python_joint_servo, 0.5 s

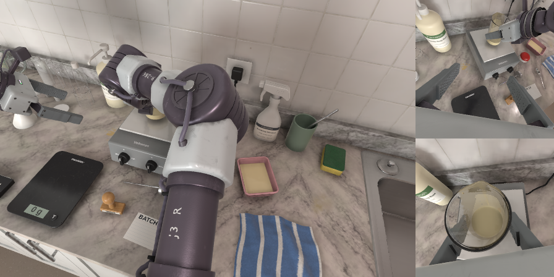R joints 108 -3 -112 73 -55 -14 -25, 698 84 144, 65 15 -75, 23 -97 0, 68. L joints 97 67 -66 128 -72 -1 -60, 522 229 235, 58 -41 -71, -57 -82 0, 104. Torso joints 739. Camera 156 -230 665, 65 17 -74, 29 -96 4
right.servo_j([1.891, -0.052, -1.958, 1.278, -0.956, -0.239, -0.437])
right.gripper.move(0.068)
left.servo_j([1.688, 1.166, -1.159, 2.236, -1.254, -0.018, -1.050])
left.gripper.move(0.104)
torso.move(0.739)

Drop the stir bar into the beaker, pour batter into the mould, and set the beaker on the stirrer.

right.servo_j([1.892, -0.051, -1.958, 1.280, -0.957, -0.240, -0.436])
right.gripper.move(0.059)
